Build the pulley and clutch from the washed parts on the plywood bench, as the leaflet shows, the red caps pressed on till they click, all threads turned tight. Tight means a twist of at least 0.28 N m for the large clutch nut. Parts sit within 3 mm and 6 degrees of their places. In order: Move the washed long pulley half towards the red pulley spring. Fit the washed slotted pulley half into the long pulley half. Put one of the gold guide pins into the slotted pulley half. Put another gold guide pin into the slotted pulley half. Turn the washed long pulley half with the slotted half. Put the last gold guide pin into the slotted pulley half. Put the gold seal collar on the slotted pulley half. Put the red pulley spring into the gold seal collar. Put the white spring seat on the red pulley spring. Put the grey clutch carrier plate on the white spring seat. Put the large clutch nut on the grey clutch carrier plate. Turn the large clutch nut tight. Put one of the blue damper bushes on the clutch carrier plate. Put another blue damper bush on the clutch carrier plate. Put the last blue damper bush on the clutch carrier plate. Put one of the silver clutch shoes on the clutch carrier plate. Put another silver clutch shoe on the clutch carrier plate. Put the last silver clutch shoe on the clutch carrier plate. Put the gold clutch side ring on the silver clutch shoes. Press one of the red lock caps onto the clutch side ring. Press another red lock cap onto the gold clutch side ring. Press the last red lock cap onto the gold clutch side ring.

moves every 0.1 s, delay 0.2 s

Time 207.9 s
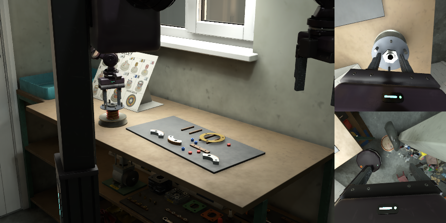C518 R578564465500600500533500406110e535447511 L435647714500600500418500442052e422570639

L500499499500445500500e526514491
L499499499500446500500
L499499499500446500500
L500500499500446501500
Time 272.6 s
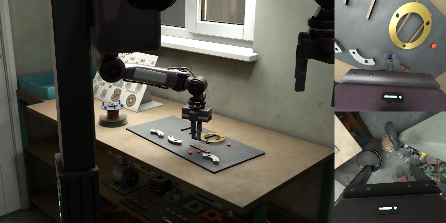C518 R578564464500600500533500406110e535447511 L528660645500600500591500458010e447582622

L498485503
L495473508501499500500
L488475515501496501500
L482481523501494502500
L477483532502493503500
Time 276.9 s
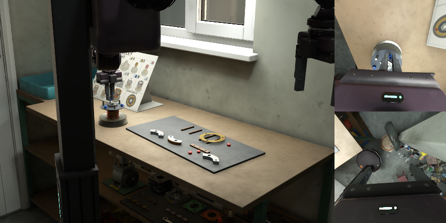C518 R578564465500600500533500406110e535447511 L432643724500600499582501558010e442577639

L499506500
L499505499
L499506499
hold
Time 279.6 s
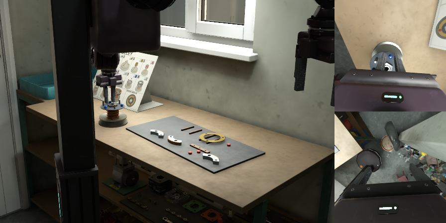C518 R578564465500600500533500406110e535447511 L431641725499600500582500558023e444577639

L530466495508497514500
L538473492509497514500
L543483486510498511500
L544493481509499508500
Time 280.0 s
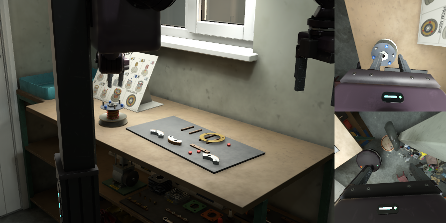C518 R578564465500600500533500406110e535447511 L442624724482598510579508561044e443580631

L543503475508500505500
L540509472507501502500
L537516468505501500500
L534520466504501500500
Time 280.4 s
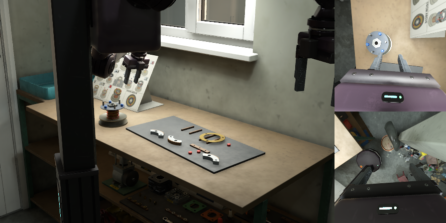C518 R578564465500600500533500406110e535447511 L461622715471593522577509564044e433579624

L531522464503501499500
L527524463502501497500
L524525461501501497500
L522526460500501497500
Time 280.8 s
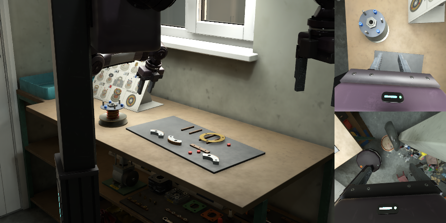C518 R578564465500600500533500406110e535447511 L476631699472592528578505563044e424576624

L520526459499500496500
L517527459499500496500
L515529463498500497500
L511530471498500498500
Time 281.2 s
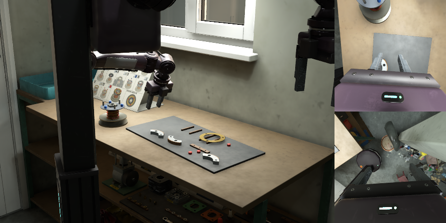C518 R578564465500600500533500406110e535447511 L485643682476593529578501563044e420573625

L506524483499500498500e504500511
L502517493
L500511498
L499506499
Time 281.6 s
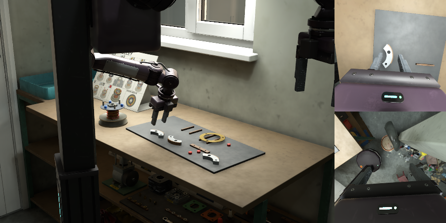C518 R578564464500600500533500406110e535447511 L489655671478594527578500563044e421573630

L499502499
hold
hold
hold
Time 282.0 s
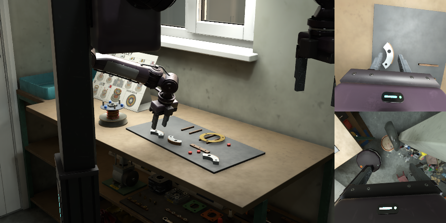C518 R578564464500600500533500406110e535447511 L490657671479594527578500562044e421573630

hold
hold
L499500501
hold
L499500500
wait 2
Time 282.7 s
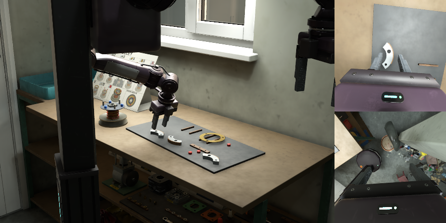C518 R578564465500600500533500406110e535447511 L490657671479594527578500562044e421573630

L499509500
L498517500
L499513500
L500506500
hold
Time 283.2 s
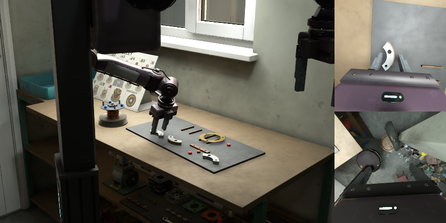C518 R578564465500600500533500406110e535447511 L489662671479594527578500562044e423573632

hold
L499499500500500500460
L499499500500500500460
L499500500500500500460
hold
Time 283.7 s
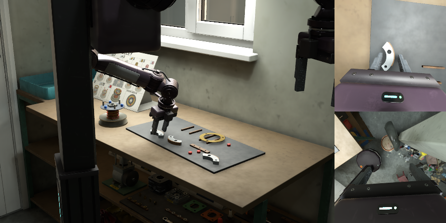C518 R578564464500600500533500406110e535447511 L490663671479594527578500562044e423573632

L499500500500500500470
hold
L499498500
L499492500
L499486500
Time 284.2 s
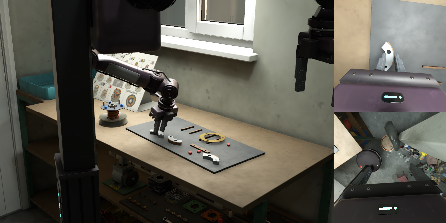C518 R578564465500600500533500406110e535447511 L489663671478594527578500562023e423573632

L499487499
L500491499
hold
hold
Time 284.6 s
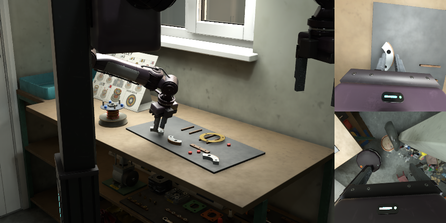C518 R578564465500600500533500406110e535447511 L489658671479594527578500562023e421573630

L499499500
hold
L499497500
L498485503500502499500
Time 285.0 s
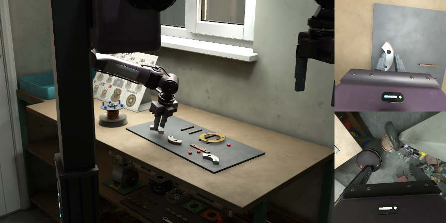C518 R578564465500600500533500406110e535447511 L490658671479594527578500562023e421573630

L496472509500505499500
L493470520500510499500
L490474530500514499500
L486476537500519499500
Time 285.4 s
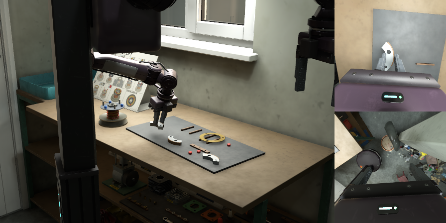C518 R578564465500600500533500406110e535447511 L489650674481594528582499558023e418572626

L480476541500522499500e495498494
L474477541500524500500
L469478537500524500500
L463480532501525500500
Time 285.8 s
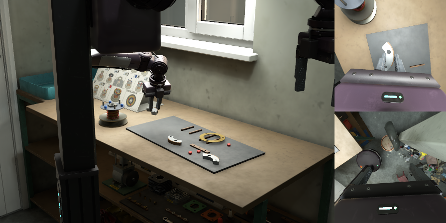C518 R578564465500600500533500406110e535447511 L482639691492594532595498531023e416572623

L459482529501526501500
L455486524501528502500e470475512
L453491517500529502500
L457496510501528501500
